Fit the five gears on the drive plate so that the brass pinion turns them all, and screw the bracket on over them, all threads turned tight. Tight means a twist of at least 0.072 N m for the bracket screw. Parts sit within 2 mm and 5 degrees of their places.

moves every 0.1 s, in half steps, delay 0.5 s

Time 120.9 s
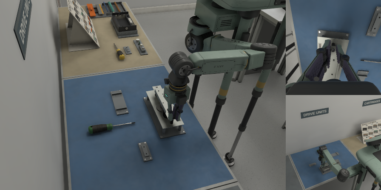C541 R538675425500600500413500451013e621624458

R498500506500378500500
R496500508500382500500e500506498
R498500506500380500500e500500500
R496500506500382500500e500502498
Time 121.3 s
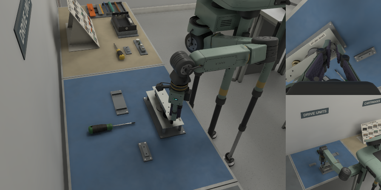C541 R539675426500600500478500402013e622618461

R496500504500388500500e498502498
R496500502500428500500
R498500500500472500500
hold
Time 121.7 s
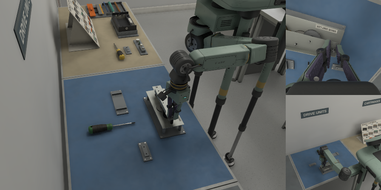C541 R538675428500600500568500427013e622619461

hold
R500500500500502500487
hold
hold
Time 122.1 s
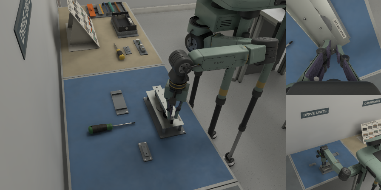C541 R538675428500600500596500472013e622619461

hold
R500500500500508500500
R502502500500546500500
R504502498500590500500
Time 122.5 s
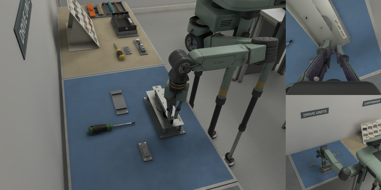C541 R538675428500600500596500472010e622619461

R506502496500616500500
R504502494500620500500
R504502494500622500500
R502502494500620500500
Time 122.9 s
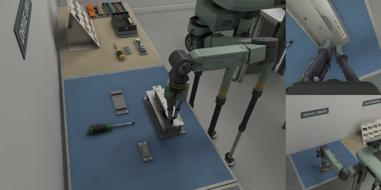C541 R538675428500600500594500467008e622619461

R500502494500620500500e496512494
R498502494500620498500e494500496
R496502494500620498500
R496502494500622500500e496502498
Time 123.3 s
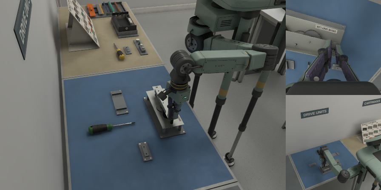C541 R539675427500600500542500409008e623625459

R494502496500622500500e496494500
R494502496500620500500
R494502498500620500500e492508494
R492502500500620500500e494494498
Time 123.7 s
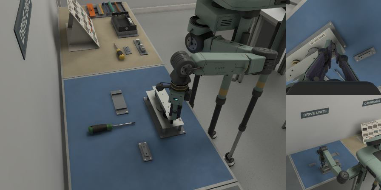C541 R539675426500600500460500408008e622629457

R492502502500622500500e492500496
R492502502500622500500e496516494
R494502504500622500500
R494502504500612500500
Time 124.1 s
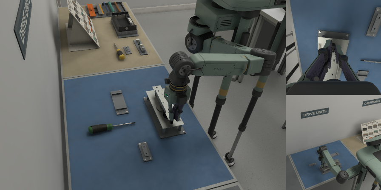C541 R538675425500600500404500470008e621630457

R496502504500570500500
R498502502500530500500
hold
hold
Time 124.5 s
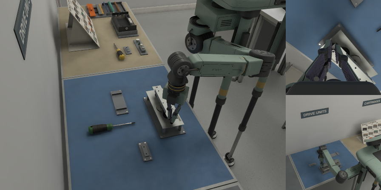C541 R536675425500600500416500554008e620631455

R500502500500498502510
R500502500500498502505
hold
hold
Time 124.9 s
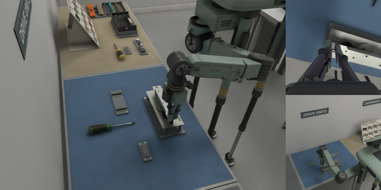C541 R536675426500600500446500584008e619634454

R500502498500492500500
R502502496500452500500
R504502496500408500500
R506502496500382500500
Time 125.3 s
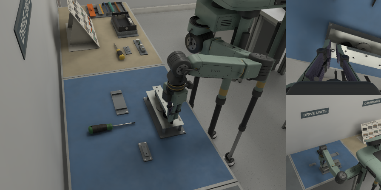C541 R536675426500600500446500584012e619634454

R506500496500380500500
R508500498500378500500
R508500500500380500500
R506500502500382500500e507466514
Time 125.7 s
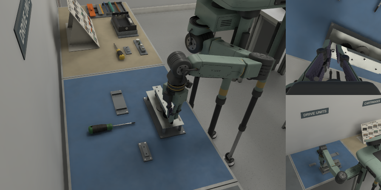C541 R536675425500600500429500571013e619633455

R506500502500380500500
R506500504500378500500
R506500504500380502500
R504500506500382502500e506484510
